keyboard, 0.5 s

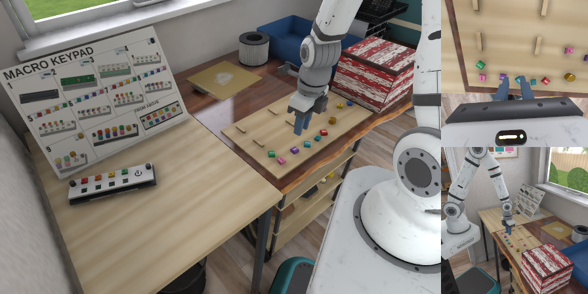R 207 507 589, -1 100 1, 69 0 72, 24. Base. Camera 577, -3 70 72, 100 4 0

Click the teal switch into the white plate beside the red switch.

> d49 f21 w11 q3
